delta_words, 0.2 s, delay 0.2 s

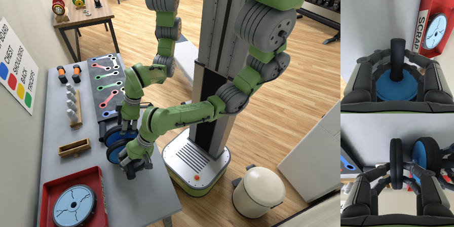R -204 603 446, -35 93 -13, 35 0 -94, 18, tips 18 -18 145, 18 16 146, -18 16 147, -18 -18 146. L -172 649 305, -47 87 -17, -80 -50 -32, 23, tips 18 20 145, 18 -19 145, -18 -20 145, -18 20 145. Base. Camera 731, -2 75 66, 100 3 0

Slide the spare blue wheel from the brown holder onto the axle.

R right 0 tipaway 0 open 3t500497500i500501500m500501500r500499500 L up 1 tipaway 0 close 15t501460474i501554454m501555455r501445454
